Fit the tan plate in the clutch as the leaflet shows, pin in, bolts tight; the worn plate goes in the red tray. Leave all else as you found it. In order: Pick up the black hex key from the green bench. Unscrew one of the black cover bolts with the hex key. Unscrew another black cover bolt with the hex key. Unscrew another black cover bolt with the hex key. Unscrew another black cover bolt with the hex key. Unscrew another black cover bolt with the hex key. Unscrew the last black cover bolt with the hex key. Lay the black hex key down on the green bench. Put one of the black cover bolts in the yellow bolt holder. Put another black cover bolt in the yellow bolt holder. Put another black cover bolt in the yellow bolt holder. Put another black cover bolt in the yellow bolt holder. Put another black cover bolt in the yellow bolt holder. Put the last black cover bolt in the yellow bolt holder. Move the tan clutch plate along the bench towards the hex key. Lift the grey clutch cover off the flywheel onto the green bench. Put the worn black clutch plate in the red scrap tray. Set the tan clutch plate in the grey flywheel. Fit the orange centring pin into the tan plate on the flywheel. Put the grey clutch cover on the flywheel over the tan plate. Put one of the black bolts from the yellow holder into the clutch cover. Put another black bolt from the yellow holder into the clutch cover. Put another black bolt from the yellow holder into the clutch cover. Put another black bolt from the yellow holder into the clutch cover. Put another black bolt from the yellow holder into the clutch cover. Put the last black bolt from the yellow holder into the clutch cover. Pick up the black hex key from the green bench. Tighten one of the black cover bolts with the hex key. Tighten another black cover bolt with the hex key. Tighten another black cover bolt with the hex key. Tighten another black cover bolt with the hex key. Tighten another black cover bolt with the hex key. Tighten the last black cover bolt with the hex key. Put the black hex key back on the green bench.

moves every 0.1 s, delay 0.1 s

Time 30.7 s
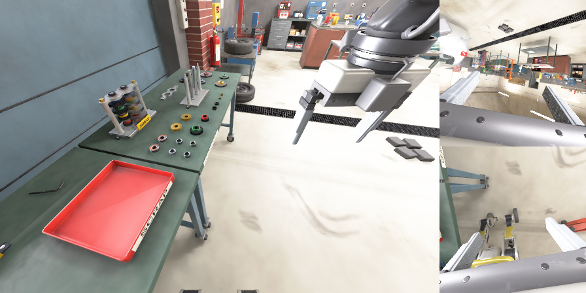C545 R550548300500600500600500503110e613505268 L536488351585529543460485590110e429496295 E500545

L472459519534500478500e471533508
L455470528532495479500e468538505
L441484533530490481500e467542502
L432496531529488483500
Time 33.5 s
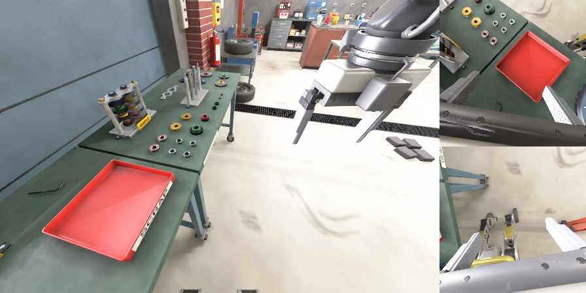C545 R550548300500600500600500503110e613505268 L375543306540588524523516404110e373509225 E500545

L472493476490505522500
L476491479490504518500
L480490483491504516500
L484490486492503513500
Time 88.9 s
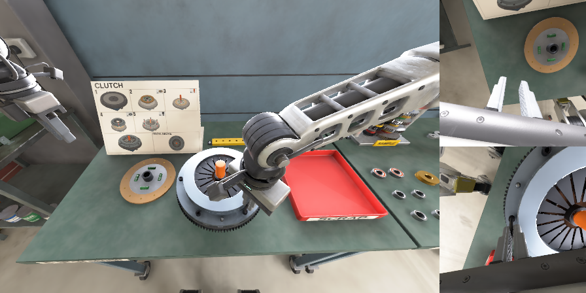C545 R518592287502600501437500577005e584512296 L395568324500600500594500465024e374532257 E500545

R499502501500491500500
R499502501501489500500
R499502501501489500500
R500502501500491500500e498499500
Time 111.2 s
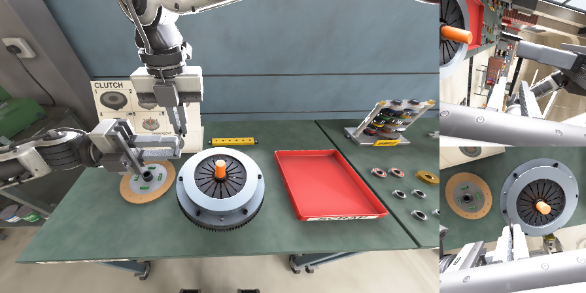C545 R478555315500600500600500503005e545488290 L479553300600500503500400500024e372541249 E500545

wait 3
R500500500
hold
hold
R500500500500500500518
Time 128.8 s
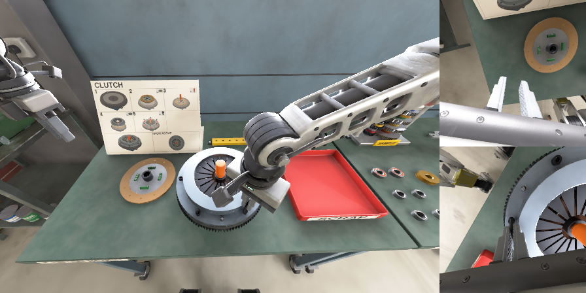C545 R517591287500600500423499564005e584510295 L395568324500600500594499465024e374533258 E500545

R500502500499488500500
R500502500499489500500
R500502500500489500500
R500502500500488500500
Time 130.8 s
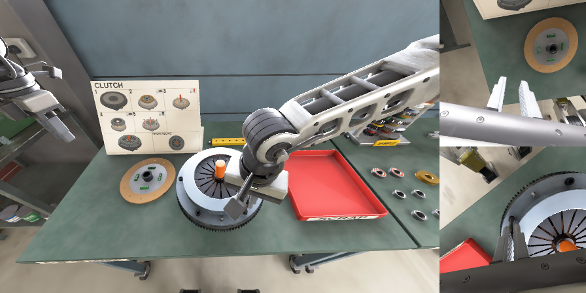C545 R517590288500600500410500543005e584509295 L395568324500600500594500465024e374533257 E500545

R502501498500549500500
R502501498500549500500
R501501498500549500500e498495499
R501501498500549499500
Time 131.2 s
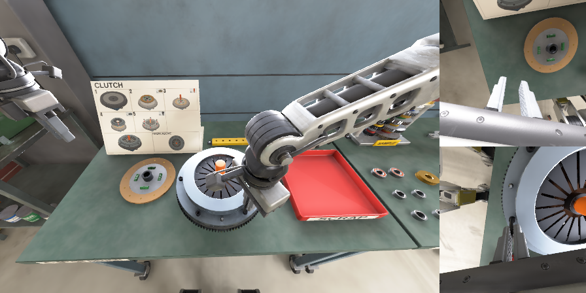C545 R518590287500600500462500592005e584508294 L395568324500600500594500465024e374533257 E500545

R501501497500549499500
R500500497500549500500
R499500497500546500500e496494499
R499500499500528500500
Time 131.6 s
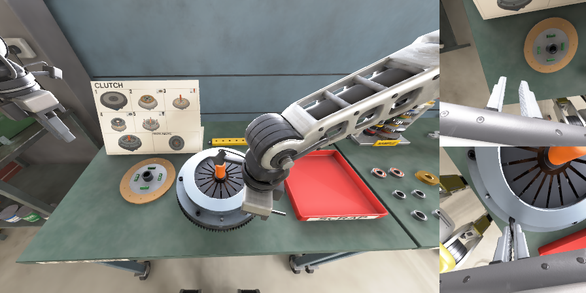C545 R518591285500600500534500594005e583506294 L395568324500600500594500465024e374533257 E500545

R500500500500510500500
R500500500
hold
R500501500
R500502500
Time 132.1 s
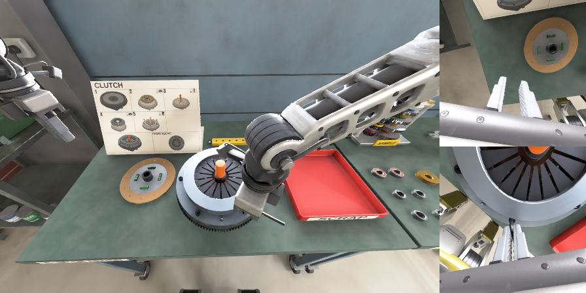C545 R517591285500600500550500587005e582505294 L395568324500600500594500465024e374533257 E500545

R501504500500499500500
R501504500500495500500
R500502500500491500500
R500502500500489500500
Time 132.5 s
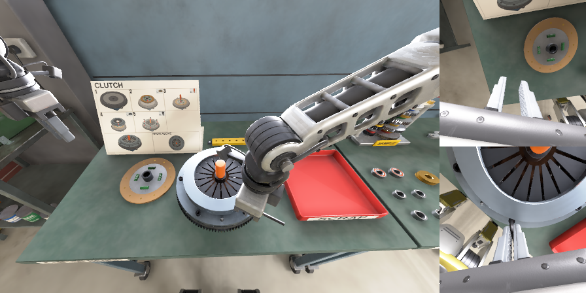C545 R518591285500600500547500588005e582506294 L395568324500600500594500465024e374533258 E500545

R500502500500488500500
R500502500500488500500
R500502500499488500500
R500502500499488500500
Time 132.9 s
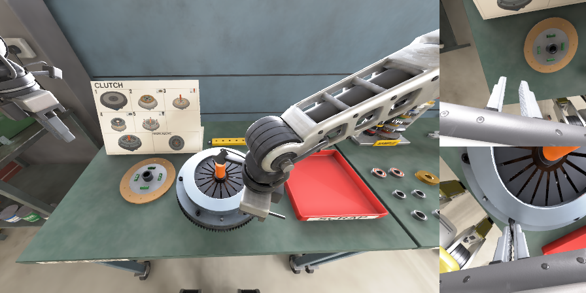C545 R518591286500600501529499596005e583506294 L395568324500600500594500465024e374533258 E500545

R500502500500489500500
R500502500500489500500
R500502500499488500500
R500502500499488499500
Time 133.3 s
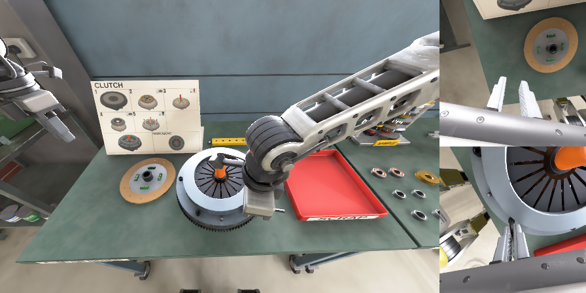C545 R518591286500600501512499599005e583507294 L395568324500600500594499465024e374533258 E500545

R500502499500488499500
R500502499500489500500
R501502500499489500500e500499500
R501502500499488500500
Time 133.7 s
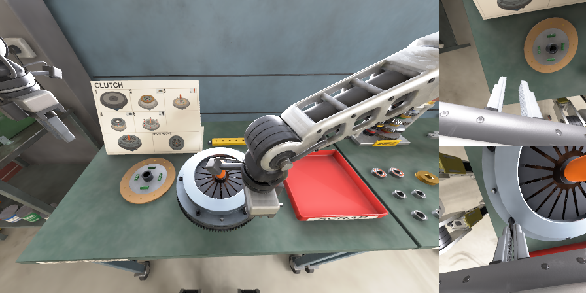C545 R518591286500600501495499600005e583507295 L395568324500600500594499465024e374532257 E500545

R500502500500488500500
R500502500500488500500
R500502500499488499500
R500502500499488499500
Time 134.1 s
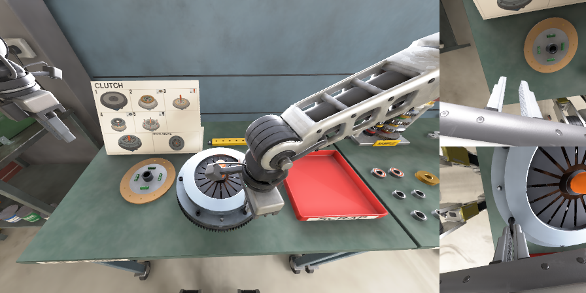C545 R518592287499600501480499598005e583507295 L395568324500600500594500465024e374533257 E500545

R500502499500489500500
R500502499500489500500
R500502500499489500500
R500502500499491500500
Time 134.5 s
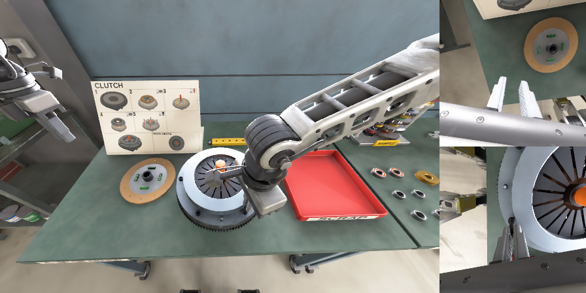C545 R518592287500600501464499593005e583508295 L395568324500600500594500465024e374533257 E500545

R501502499500494500500
R501502499500496500500
R500502499500496499500
R500502500500496499500
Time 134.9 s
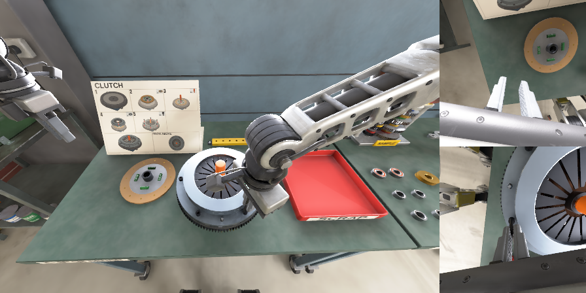C545 R518592287499600501454499589005e584508295 L395568324500600500594499465024e374533257 E500545

R500502500499495500500
R501502500499493500500
R500502500500491500500
R500502500500492499500
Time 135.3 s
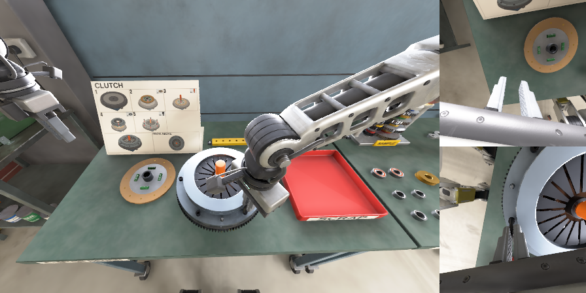C545 R517592287499600500446499584005e584509295 L395568324500600500594500465024e374533257 E500545

R500502500500494499500
R501502500500496500500
R501502500500496500500
R501502500500496500500
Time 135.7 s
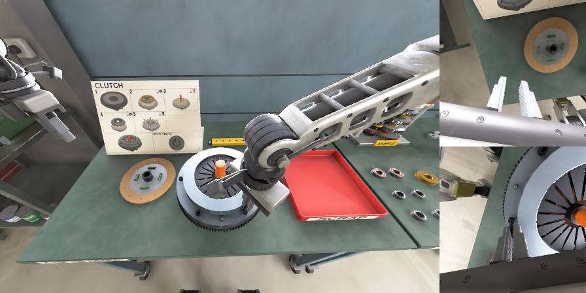C545 R517592287499600500439499580005e584509295 L395568324500600500594499465024e374533258 E500545

R501502500500496499500
R501502500500496499500e497498500
R501502500500496499500e497498500
R501502500500496500500e499500500
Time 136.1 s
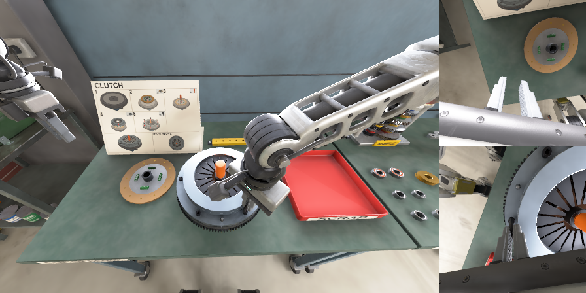C545 R517591287499600501435499576005e583508295 L395568324500600500594500465024e374533258 E500545

R501502500500496500500
R501502500500496499500
R501502500500496499500
R500502500500493499500
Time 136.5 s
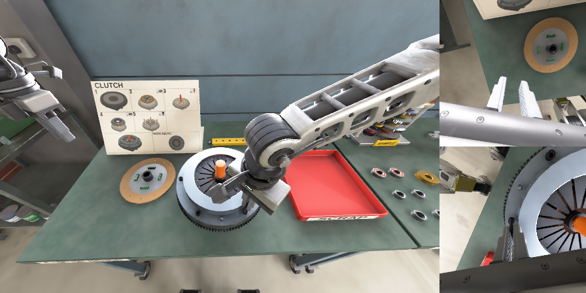C545 R517591287499600501430499572005e583508295 L395568324500600500594499465024e374533258 E500545

R500502500500490500500
R500502500499489500500
R501502500499490499500
hold
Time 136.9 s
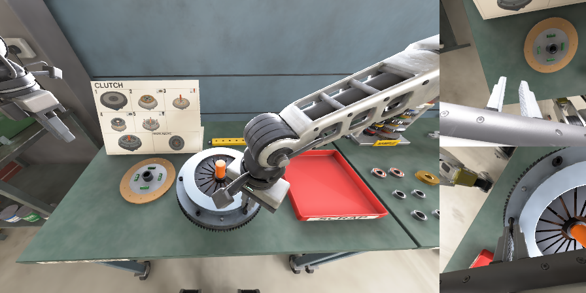C545 R517591287499600500421499561005e583509295 L395568324500600500594499465024e374533258 E500545

R501502499500500500500
R501502499500502500500
R501502499500503499500
R501502499500503499500
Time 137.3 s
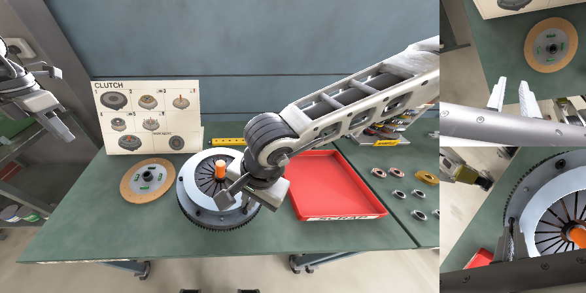C545 R517591287499600500421499561005e583509295 L395568324500600500594500465024e374533257 E500545

R501502499500503500500
hold
hold
hold
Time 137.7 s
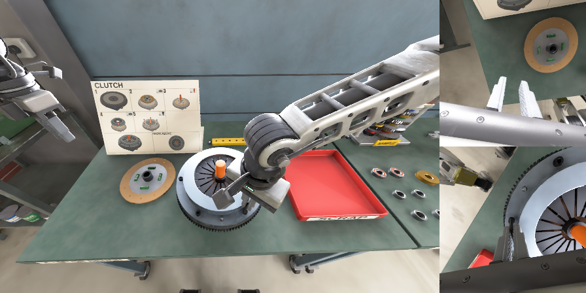C545 R517591287499600501423499564005e584509295 L395568324500600500594499465024e374533257 E500545

R501498500
R501495500
R500496500500502500500
R500501500500505499500
hold
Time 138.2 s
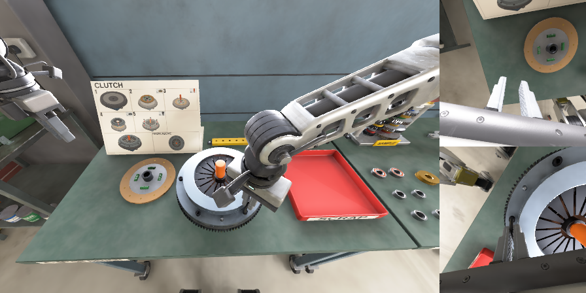C545 R517590287500600500424499565005e584508295 L395568324500600500594500465024e374533257 E500545

R500501501500501500500
hold
hold
R500502499
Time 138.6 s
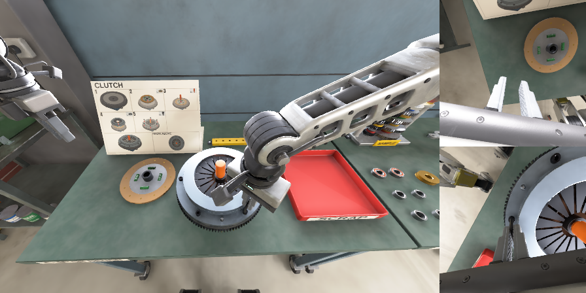C545 R517591287500600500426500567005e584508295 L395568324500600500594500465024e374533258 E500545

R500504499500499500500
R500503500500495500500
R499502501500491500500
R499502501500489500500
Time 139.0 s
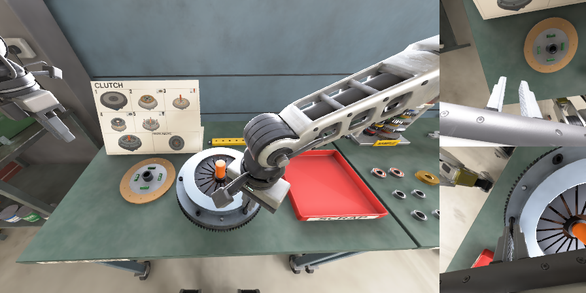C545 R517592287500600500422500563005e583509295 L395568324500600500594500465024e374533258 E500545

R499502500500489500500e498498500
R499502500500489500500
R499502500500488500500
R499502500500488500500
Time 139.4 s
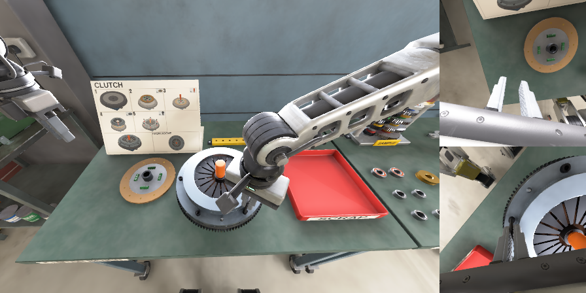C545 R517591288500600501413500549005e583508295 L395568324500600500594500465024e374533258 E500545

R499502500500488500500
R499502500500488500500
R500502500500488500500
R500502500500489500500
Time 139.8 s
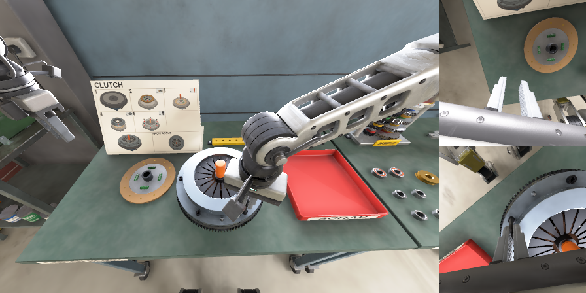C545 R517591288500600501406500533005e583509295 L395567324500600500594500465024e374533258 E500545

R500502500500489500500
R500502500500488500500
R500502500500488499500
R500502500500488499500
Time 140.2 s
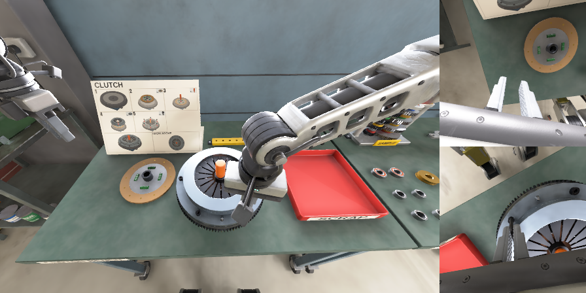C545 R516591288499600500401499517005e583510296 L395567324500600500594499465024e374533258 E500545

R500502500500489500500
R500502500500492500500
R501502500500494500500
R501502500500496499500
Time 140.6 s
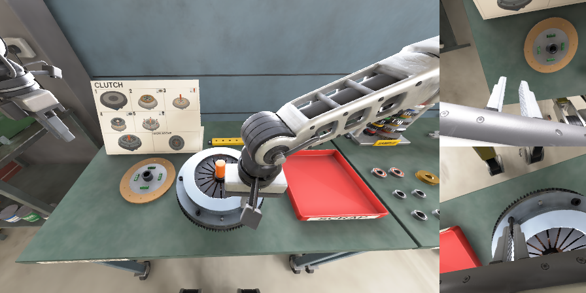C545 R516591288499600500400499503005e583510296 L395567324500600500594500465024e374533258 E500545

R501502500500496499500
R501502500500496500500e497498500
R501502500500496500500
R500502500500493499500
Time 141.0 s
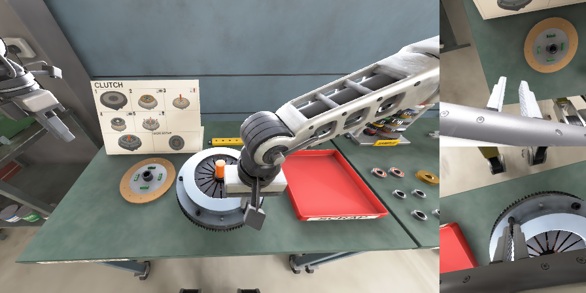C545 R516592288499600500400499497005e583510296 L395568324500600500594499465024e374533258 E500545

R500502500500490499500
R500502500500488500500
R500502500500488500500
R500502499500488500500
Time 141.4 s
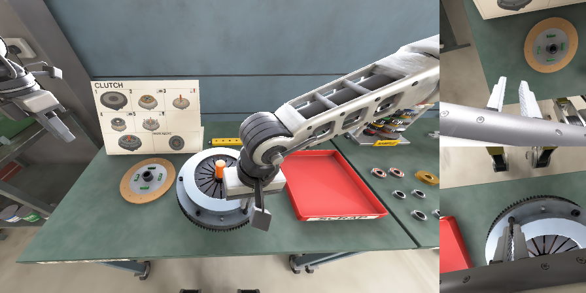C545 R516592288499600500402499482005e583510296 L395568324500600500594499465024e374533258 E500545

R500502499500489500500
R500502500500489500500
R500502500500488500500
R500502500501488500500
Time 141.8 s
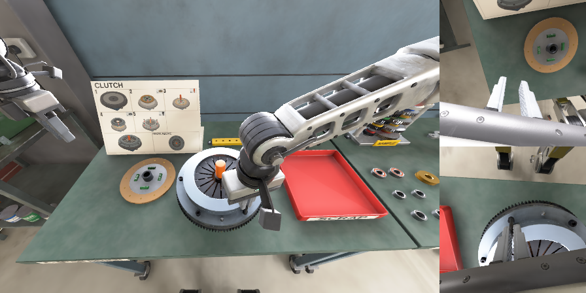C545 R515592288499600500406499466005e583511296 L395568324500600500594499465024e374533258 E500545

R500502500501489499500
R501502500500488499500
R501502500500488500500
R500502500500489500500
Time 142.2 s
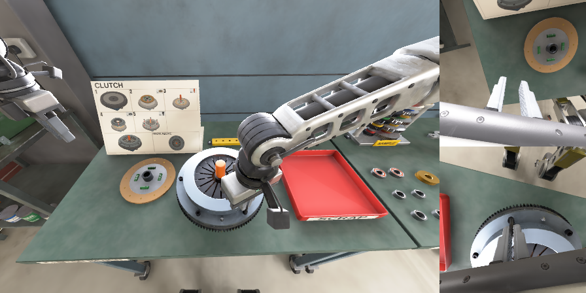C545 R515592287500600500412500452005e582511296 L395568324500600500594499465024e374533258 E500545

R500502500500489500500e497498500
R500502500500488500500
R500502500501489500500
R501502501501497500500
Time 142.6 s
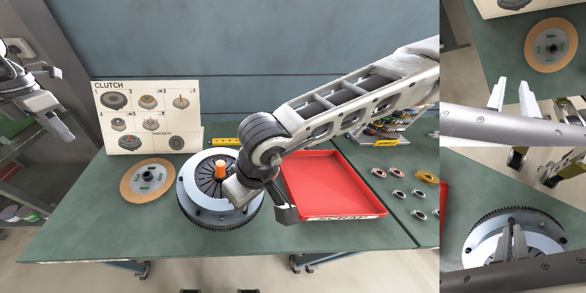C545 R515591287499600500422499438005e582511296 L395568324500600500594499465024e374533258 E500545

R501502501500504500500
R501502501500505500500
hold
hold
